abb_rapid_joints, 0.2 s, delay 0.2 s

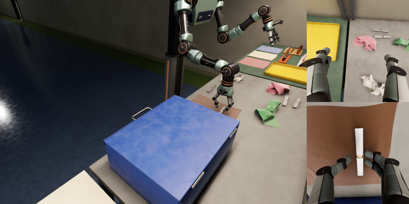R joints 23 22 64 20 -88 -9, 525 -417 862, 0 0 -100, 100 0 0, 31, tips 0 -24 145, 12 24 147, -12 24 147. L joints 23 -5 115 -5 -105 88, 587 218 1132, 54 0 -84, 0 -100 0, 126, tips 0 75 145, 12 -74 147, -12 -74 147. Torso joints 848. Base. Camera 809 -1350 1458, -56 63 -54, 75 66 0
T_ROB_R: MoveAbsJ [22.8,21.6,64.1,19.8,-88.3,-9.4], vmax, fine, tool0;
T_ROB_R: g_MoveTo 30.9;
T_ROB_R: Set_thumb [0.0,-24.2,145.2];
T_ROB_R: Set_index [11.5,24.0,146.6];
T_ROB_R: Set_middle [-11.5,23.7,146.7];
T_ROB_L: MoveAbsJ [23.1,-5.0,115.0,-5.0,-104.9,88.1], vmax, fine, tool0;
T_ROB_L: g_MoveTo 126.1;
T_ROB_L: Set_thumb [0.0,75.1,145.4];
T_ROB_L: Set_index [11.5,-74.1,146.5];
T_ROB_L: Set_middle [-11.5,-74.1,146.5];
Set_torso [848.3];
Set_base [0.0,0.0,0.0];

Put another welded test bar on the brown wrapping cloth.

T_ROB_R: MoveAbsJ [18.7,22.1,73.7,21.0,-93.5,-6.2], vmax, fine, tool0;
T_ROB_R: g_MoveTo 34.8;
T_ROB_R: Set_thumb [0.0,-26.5,145.0];
T_ROB_R: Set_index [11.5,25.8,146.5];
T_ROB_R: Set_middle [-11.5,25.5,146.6];
T_ROB_L: MoveAbsJ [23.1,-5.0,114.9,-5.0,-104.9,88.1], vmax, fine, tool0;
Set_base [0.0,0.2,0.0];
